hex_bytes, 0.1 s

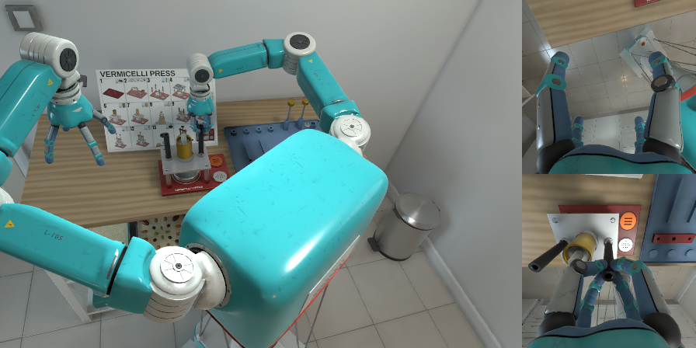R -111 744 873, 1 100 0, 87 -1 -49, 12, tips 0 -13 123, 12 0 123, 0 13 123, -13 0 123. L -338 564 571, 0 100 0, 67 0 74, 126, tips 0 73 123, 73 0 123, 0 -73 123, -73 0 123. Base. Camera 973, 9 73 68, 99 -12 0

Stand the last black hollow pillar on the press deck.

800800834800800800FFF800800800800800800800800800800800800800800800800800800000800800800800800800800800800800800800800800800
